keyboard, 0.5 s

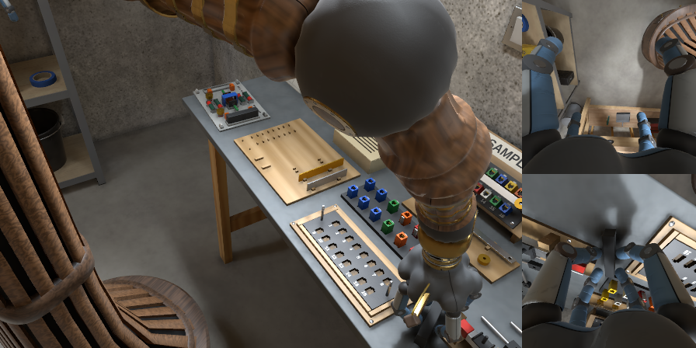R 325 752 453, 19 98 2, -13 0 99, 43, tips 0 -32 179, 31 0 179, 0 31 179, -31 0 178. L -837 511 1304, 0 100 0, 98 0 -21, 195, tips 0 110 179, 110 0 179, 0 -110 179, -110 0 179. Base. Camera 788, 0 66 75, 100 0 0

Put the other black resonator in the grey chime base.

R> f1 x6 thumb 0 5 0 index -4 0 0 middle 0 -4 0 ring 4 0 0
